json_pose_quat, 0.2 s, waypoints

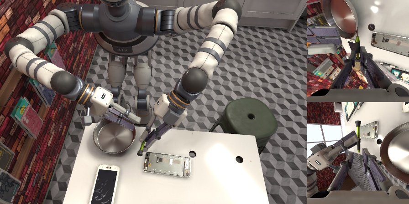R 531 113 137, 15 84 -53, -9 -52 -85, 24. L 579 163 119, 43 -52 -73, 16 85 -51, 11. Camera 891 196 745, -59 -3 -81, -8 100 2
{"right": {"position": [0.531, 0.113, 0.137], "rotation": [0.483, -0.871, 0.076, -0.042], "gripper": 0.024}, "left": {"position": [0.579, 0.163, 0.119], "rotation": [0.236, 0.017, 0.931, -0.277], "gripper": 0.011}}

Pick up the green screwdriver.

{"right": {"position": [0.531, 0.113, 0.136], "rotation": [0.484, -0.871, 0.076, -0.043]}, "left": {"position": [0.576, 0.163, 0.121], "rotation": [0.233, 0.007, 0.929, -0.287], "gripper": 0.000}}
